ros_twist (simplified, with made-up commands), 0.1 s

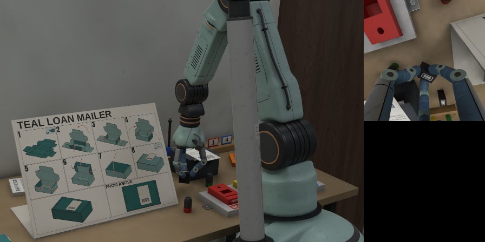R 317 -60 61, 0 0 -100, 85 52 0, 18, tips 0 -15 145, 15 8 146, -15 8 146. Base. Camera -690 1094 702, 64 -71 -30, -73 -68 5

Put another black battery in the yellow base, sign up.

twist: {linear: {x: -0.043, y: -0.001, z: 0.115}, angular: {x: 0.00, y: -0.01, z: 0.63}}
gripper: {position: 0.003}
thumb: {thumb_x: 0.000, thumb_y: 0.000, thumb_z: 0.000}
index: {index_x: 0.000, index_y: 0.000, index_z: 0.000}
middle: {middle_x: 0.000, middle_y: 0.000, middle_z: 0.000}
cmd_vel: {linear: {x: 0.000, y: 0.000}, angular: {z: 0.00}}
